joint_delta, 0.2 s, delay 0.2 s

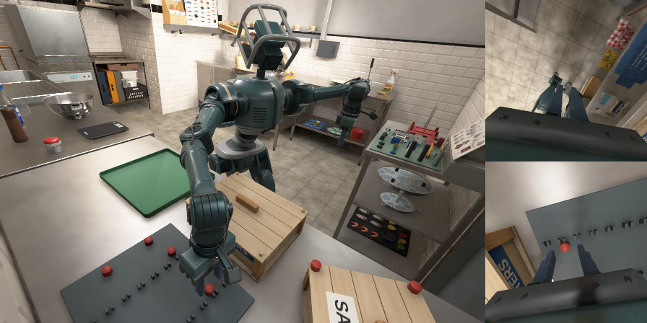R joints 84 43 -71 27 -105 93 -31, 572 -532 60, 1 0 -100, 24 -97 0, 42. L joints 112 53 -95 119 -73 94 -89, 380 202 166, 0 0 -100, 44 -90 0, 14. Torso joints 379. Base. Camera 827 -663 543, -69 52 -51, 57 82 8

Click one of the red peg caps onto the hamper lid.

R472515503533507484512490 B500500500
